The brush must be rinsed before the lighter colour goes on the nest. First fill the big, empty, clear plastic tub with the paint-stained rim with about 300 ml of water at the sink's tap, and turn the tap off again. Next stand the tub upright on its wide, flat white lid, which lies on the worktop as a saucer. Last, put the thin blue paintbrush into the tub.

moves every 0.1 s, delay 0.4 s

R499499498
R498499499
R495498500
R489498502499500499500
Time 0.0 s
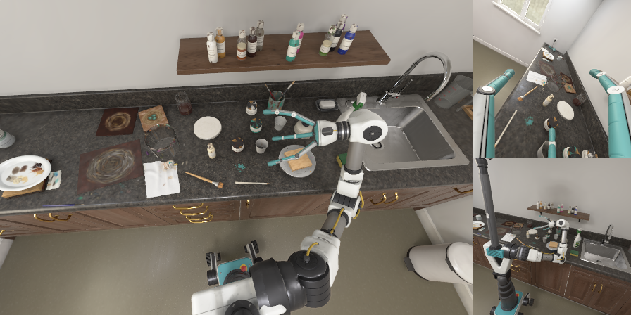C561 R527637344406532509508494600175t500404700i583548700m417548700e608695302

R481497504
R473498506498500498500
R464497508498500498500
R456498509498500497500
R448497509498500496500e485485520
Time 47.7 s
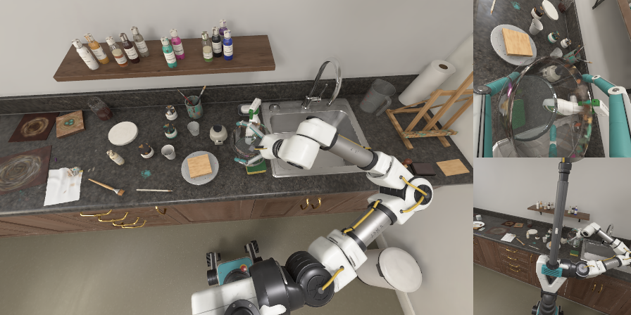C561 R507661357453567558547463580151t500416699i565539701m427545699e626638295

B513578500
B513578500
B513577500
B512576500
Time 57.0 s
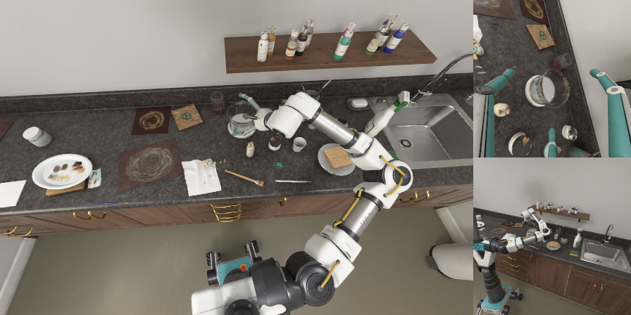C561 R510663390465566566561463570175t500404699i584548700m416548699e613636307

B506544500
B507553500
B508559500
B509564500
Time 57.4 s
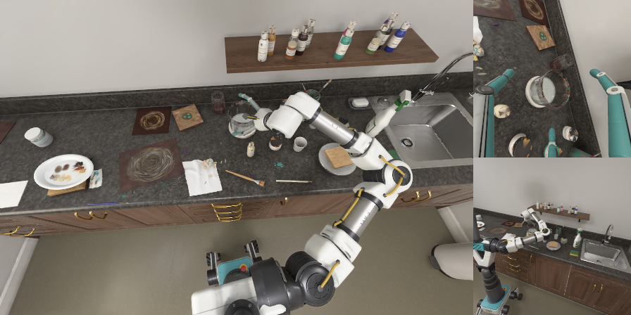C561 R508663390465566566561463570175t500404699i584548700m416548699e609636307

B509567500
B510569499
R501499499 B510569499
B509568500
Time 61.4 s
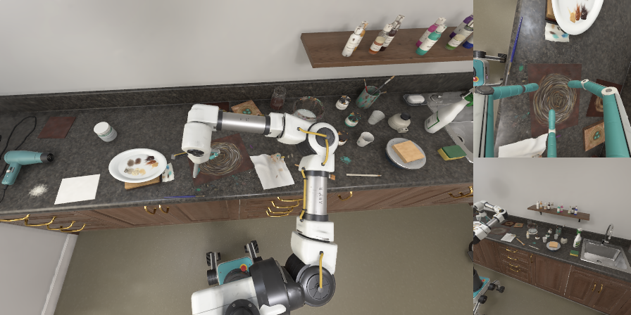C561 R458681343487596526519477595067t500463687i537521698m465520695e558621329

R455527462489491494500t500505500i492496498m506497499
R462535468490492495500t500504500i495497499m505498499
R475543478t500501499i499500499m501500499
R486547487497497498500t500503498i496498498m504497498
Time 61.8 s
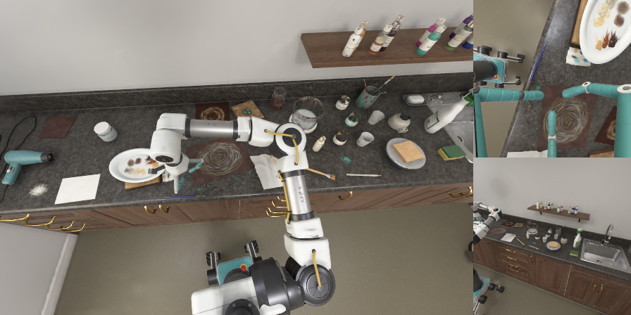C561 R442687328495599511506489599037t500478668i523513668m478513668e536623330

R495541494t500501500i498499500m502499500
R498532497t500502500i498499500m502499500
R499518498t500505498i496497498m505497498
Rt500500501i500500501m500500501
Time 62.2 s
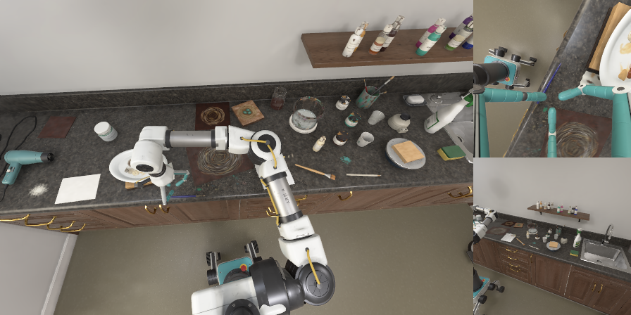C561 R431699318500600501497499600026t500481667i517510667m483510667e520630329

R500502499
hold
hold
Rt500499500
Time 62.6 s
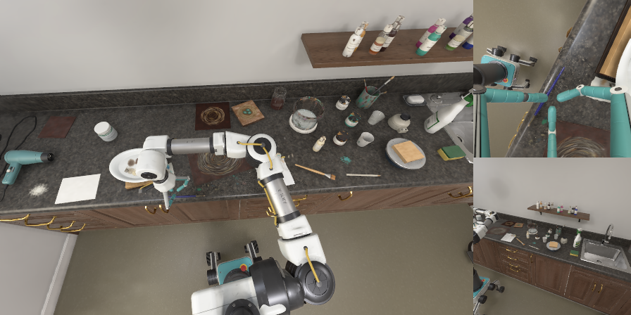C561 R430709317500600500497500600016t500486665i513508666m487507666e518637330

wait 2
R499505499
R500512500e500504501
R500522500
R500527500
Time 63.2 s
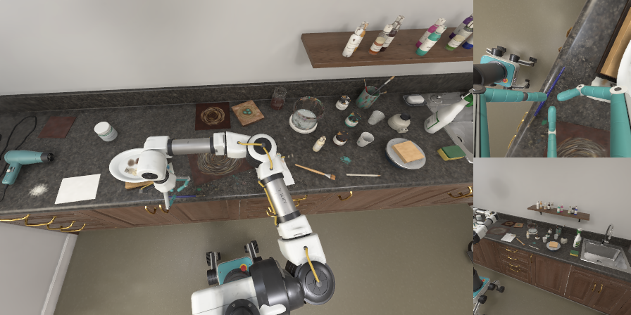C561 R430710317500600500497500600022t500482668i515509668m485508668e518637330

R500526500
R500523500
R500517499
R500513498
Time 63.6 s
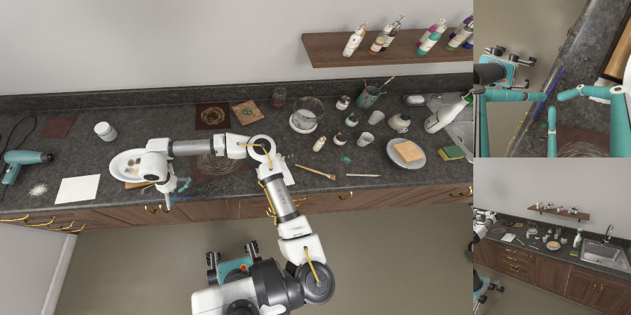C561 R431714317500600500497500600022t500482668i515509668m485508668e518638330

R500508498
R499504499
hold
hold
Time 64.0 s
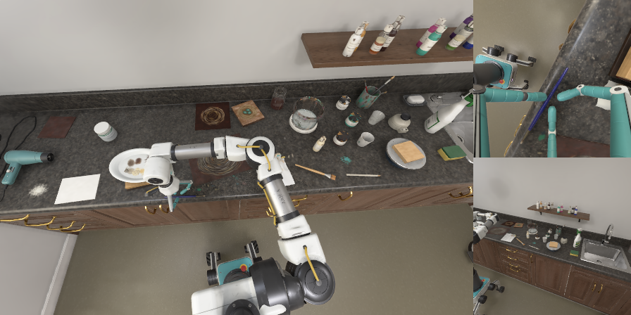C561 R431721317500600500497500600022t500482668i515509668m485508668e518642331

Rt500505500i496498501m504498501
hold
R499502500500500500500t500505500i496497501
Rt500506499i496497500m504497500
Ri496497500m504497500
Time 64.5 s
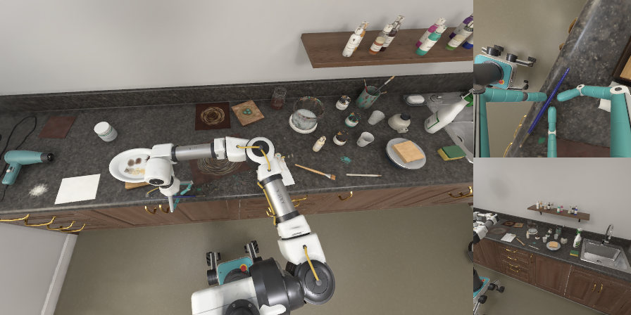C561 R431722318500600500497500600022t500482668i515509667m485508667e518643331

Ri496497500m504497500
Rt500505500i496498500m504498500
Rt500499500i496498500m504498500
Ri496497500m504497500
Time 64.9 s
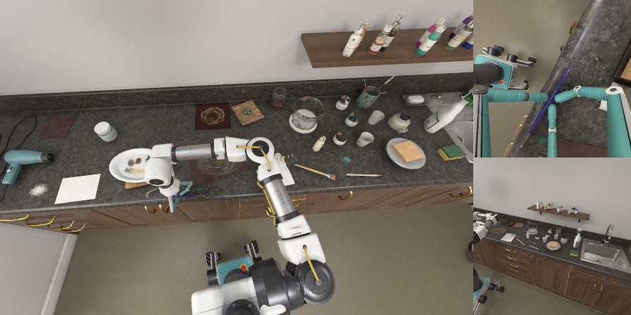C561 R430722317500600500496500600011t500486668i509505667m491505667e518643331

Rt500502499i499499499m501499499
Rt500506498i496498497m504498497
hold
hold
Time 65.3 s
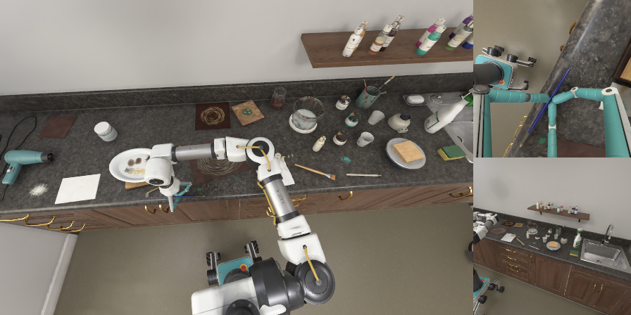C561 R430722317500600500496500600004t500487667i505504668m494504668e518643331

hold
R500498500
R500493500
R500486500
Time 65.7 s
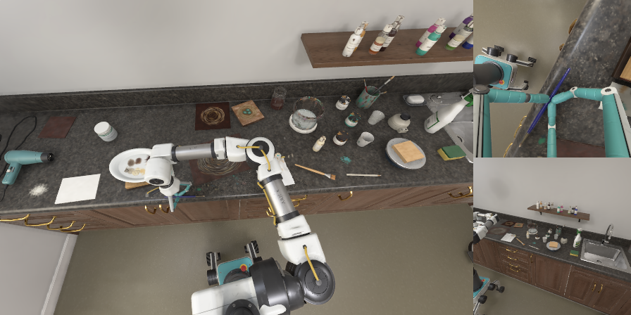C561 R430722318500600500497500600003t500488666i505502667m494503667e518643331

R499477499
R499467498
R499461498
R499462498
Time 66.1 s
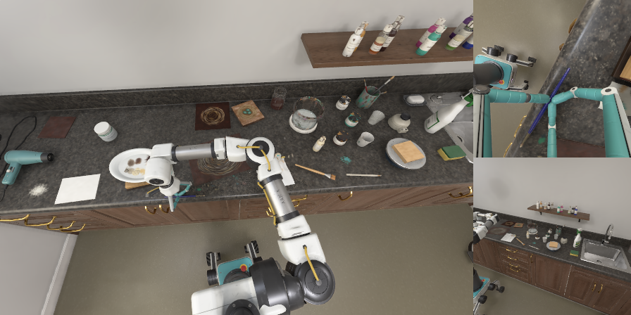C561 R431722318500600500497500600003t500489666i505503667m495503667e518643331

R500470499
R499481499
hold
hold
